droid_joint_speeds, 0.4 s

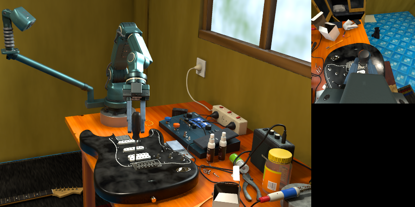R joints 1 27 94 -31 23 42, 454 -93 884, 62 -22 -75, -33 -95 1, 26. Camera 1474 -485 1359, -86 38 -34, 40 92 3

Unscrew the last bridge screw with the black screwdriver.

[-0.34, 0.39, -0.63, -0.36, 0.98, 1.23, 1.00]
